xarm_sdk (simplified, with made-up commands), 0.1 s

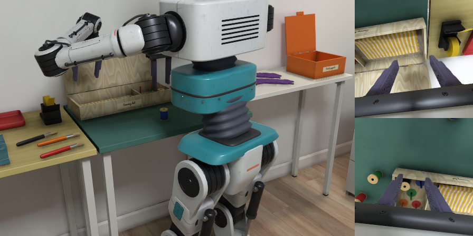R 493 -131 106, 9 -2 -100, 17 98 0, 55. L 584 185 180, 49 -8 -87, 17 98 0, 78. Base. Camera -813 889 580, 71 -60 -36, -65 -76 -2
right.set_servo_cartesian([493.4, -130.9, 106.3, -180.0, 5.2, 169.9])
right.set_gripper_position(366)
left.set_servo_cartesian([583.7, 185.2, 180.1, 179.8, 30.0, 169.9])
left.set_gripper_position(521)
base.move(0.0, 0.0, 0.0)

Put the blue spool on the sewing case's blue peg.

right.set_servo_cartesian([442.8, -94.7, 104.3, -179.9, 4.9, 170.0])
left.set_servo_cartesian([583.6, 185.3, 180.3, 179.8, 30.0, 169.9])
